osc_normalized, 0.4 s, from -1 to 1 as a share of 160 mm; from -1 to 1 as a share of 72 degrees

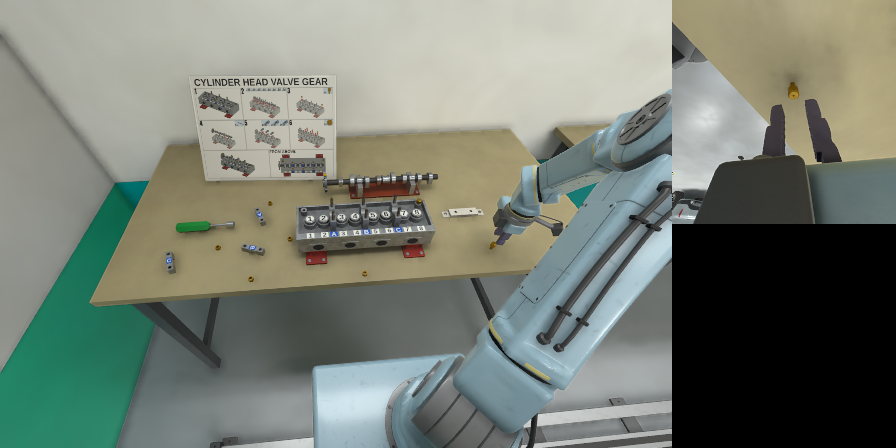R 443 -294 59, 0 0 -100, 96 -26 0, 22. Base. Camera 17 178 672, 64 -5 -76, -8 -100 0

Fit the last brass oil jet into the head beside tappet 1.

[0.013, 0.003, -0.173, 0.000, 0.000, 0.000, 0.39, 0.000, 0.000, 0.000]
